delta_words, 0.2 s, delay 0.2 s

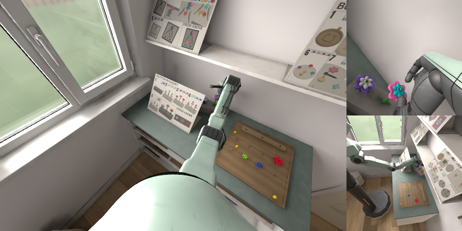R 335 624 718, 3 99 10, 27 -11 96, 23, tips 22 26 129, 23 84 131, 8 54 77, -13 51 68. Base. Camera 1618, 0 77 64, 100 0 0

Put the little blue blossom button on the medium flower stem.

R right 35 up 9 near 72 tipnear 1 ccw 1 close 3t500501500i500500500m500498512r500497510
